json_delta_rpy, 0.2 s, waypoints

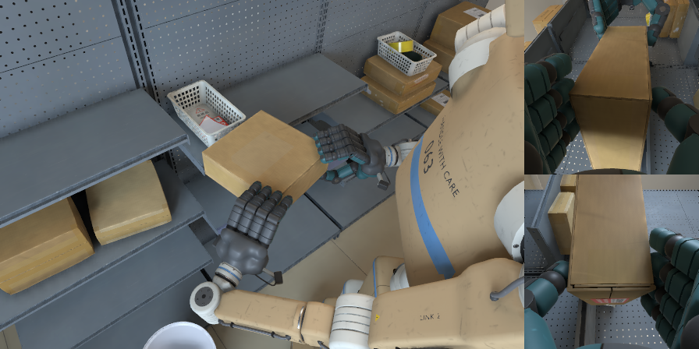R 261 -295 428, 96 26 4, -3 -2 100, 82, tips 0 -57 180, 43 51 184, 14 51 184, -14 51 184, -43 51 184. L 384 -110 426, -38 -91 16, -6 -15 -99, 83, tips 0 56 180, 43 -53 183, 14 -54 183, -14 -53 183, -43 -53 183. Camera 345 425 1174, 8 -65 -76, -99 -14 2

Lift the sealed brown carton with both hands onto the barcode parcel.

{"right": {"position": {"x": -3.8, "y": 31.8, "z": 9.3}, "rotation": {"roll": -0.4, "pitch": -0.2, "yaw": 1.2}, "grip": 0.43, "thumb": {"thumb_x": 0.0, "thumb_y": 23.5, "thumb_z": -2.8}, "index": {"index_x": 0.0, "index_y": -11.4, "index_z": -1.1}, "middle": {"middle_x": 0.0, "middle_y": -11.5, "middle_z": -1.1}, "ring": {"ring_x": 0.0, "ring_y": -11.4, "ring_z": -1.1}, "little": {"little_x": 0.0, "little_y": -11.4, "little_z": -1.1}}, "left": {"position": {"x": -5.3, "y": 34.2, "z": 8.8}, "rotation": {"roll": -0.5, "pitch": 0.1, "yaw": 1.1}, "grip": 0.44, "thumb": {"thumb_x": 0.0, "thumb_y": -24.5, "thumb_z": -3.5}, "index": {"index_x": 0.0, "index_y": 10.2, "index_z": -0.8}, "middle": {"middle_x": 0.0, "middle_y": 10.4, "middle_z": -0.8}, "ring": {"ring_x": 0.0, "ring_y": 10.2, "ring_z": -0.8}, "little": {"little_x": 0.0, "little_y": 10.2, "little_z": -0.8}}}
